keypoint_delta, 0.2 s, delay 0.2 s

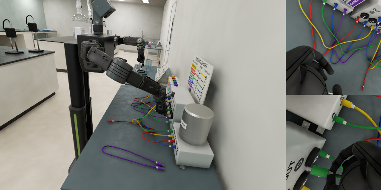R 197 491 870, 40 50 77, -4 85 -53, 0, tips 15 31 91, 17 45 92, 6 38 53, -9 36 47, -18 35 43. L -5 262 1309, -31 32 -90, -44 -88 -16, 11, tips 14 -23 91, 14 -56 92, 6 -37 62, -9 -33 55, -18 -33 50. Base. Camera 628, 4 41 91, 100 -9 0

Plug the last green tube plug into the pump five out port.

R516497501503500499502500499t500506497i500493496m500500500r500500500l500499500 L500500500498496499502504501t500500500i500500500m500501500r500500500l500500500 B500500500
